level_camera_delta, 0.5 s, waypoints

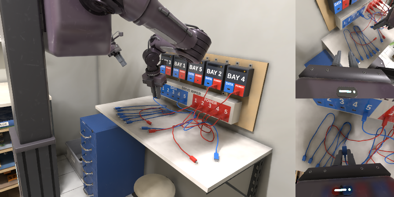R 61 327 1039, 20 94 27, 81 0 -58, 15. L -130 214 1266, 61 79 -9, -15 0 -99, 23. Base. Camera 453, 2 31 95, 100 -5 0

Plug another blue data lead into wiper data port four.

R547531544527535474485 L500500500 B500500500
